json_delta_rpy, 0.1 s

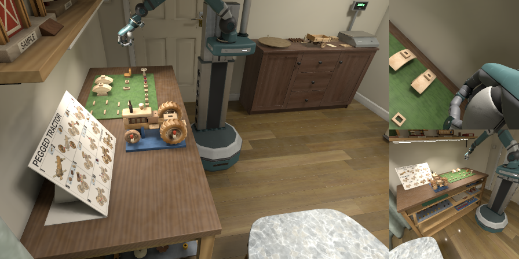R 75 -662 1075, 0 0 -100, 0 -100 0, 0, tips 17 41 104, 19 51 106, 7 44 63. Base. Camera 1625 -624 1560, -78 22 -59, 24 97 4

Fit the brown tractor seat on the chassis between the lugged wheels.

{"arm": {"thumb": {"thumb_x": 0.0, "thumb_y": -4.0, "thumb_z": 2.0}, "index": {"index_x": 0.0, "index_y": 4.0, "index_z": 2.0}, "middle": {"middle_x": 0.1, "middle_y": 1.1, "middle_z": -2.2}}, "base": {"forward": -5.3, "left": 0.0, "turn_left": 0.1}}
